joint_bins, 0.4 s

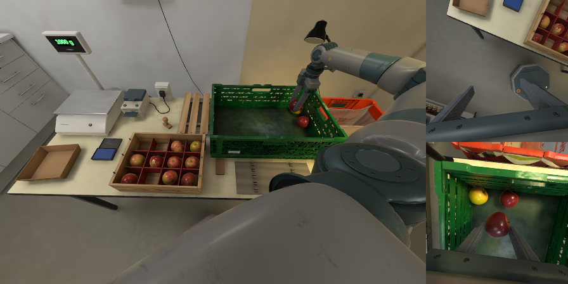R joints 68 87 -77 81 -90 81 -64, 450 -738 161, 0 -1 -100, -84 54 0, 68. L joints 90 88 -65 133 107 -108 48, 353 451 349, 0 0 -100, 0 -100 0, 128. Torso joints 708. Base. Head -29 55. Camera 117 -36 683, 51 -28 -82, -48 -88 0

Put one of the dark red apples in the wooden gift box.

129 128 138 185 123 139 203 123 128 128 128 128 128 128 128 255 128 128 128 128 128 128
